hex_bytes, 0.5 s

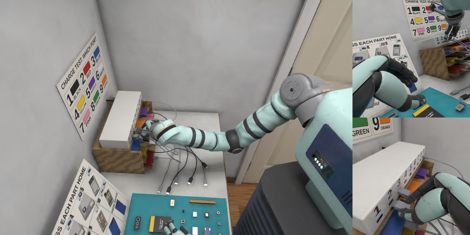R -147 680 574, -64 77 1, 5 3 100, 4, tips 14 27 105, 13 51 106, 6 37 57. L 4 732 245, -16 69 70, 84 47 -26, 26, tips 13 -20 104, 18 -58 105, 4 -58 105. Base. Camera 875, 0 71 70, 100 0 0

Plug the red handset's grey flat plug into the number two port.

81B80181A7B87E1827FFF800800800800800800800800800800800800800800800AD0800800800800800800800800800800800800
